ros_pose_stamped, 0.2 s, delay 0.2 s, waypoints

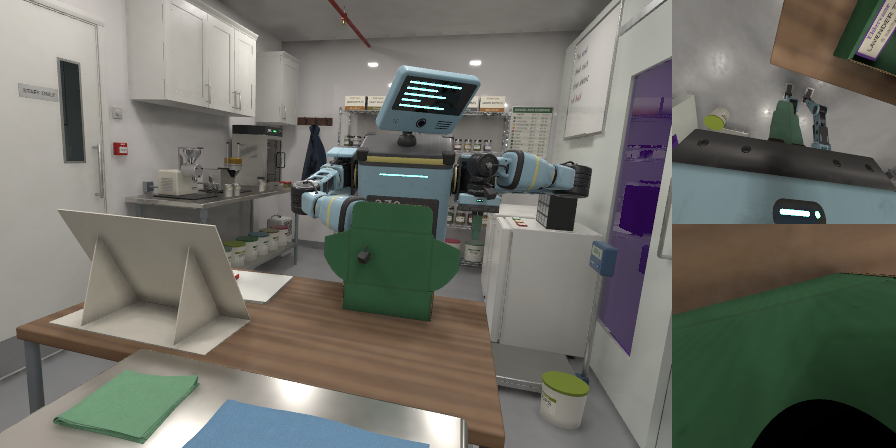R 533 -35 887, 0 1 -100, -5 -100 -1, 87. L 365 238 1058, -1 1 -100, 0 -100 -1, 0. Base. Camera 1628 86 1280, -96 -21 -17, -22 97 4
right_pose: {position: {x: 0.5329, y: -0.0350, z: 0.8867}, orientation: {x: -1.000, y: 0.026, z: -0.001, w: 0.003}}
right_gripper: {position: 0.0873}
left_pose: {position: {x: 0.3654, y: 0.2379, z: 1.0576}, orientation: {x: -1.000, y: -0.001, z: 0.004, w: 0.003}}
left_gripper: {position: 0.0000}
base: {forward: 0.0000, left: 0.0000, turn_left: 0.000}

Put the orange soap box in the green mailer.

right_pose: {position: {x: 0.5327, y: -0.0347, z: 0.8799}, orientation: {x: -1.000, y: 0.022, z: -0.001, w: 0.003}}
right_gripper: {position: 0.0973}
left_pose: {position: {x: 0.3647, y: 0.2372, z: 1.0576}, orientation: {x: -1.000, y: -0.001, z: -0.002, w: 0.003}}
left_gripper: {position: 0.0004}
base: {forward: 0.0002, left: 0.0001, turn_left: 0.000}
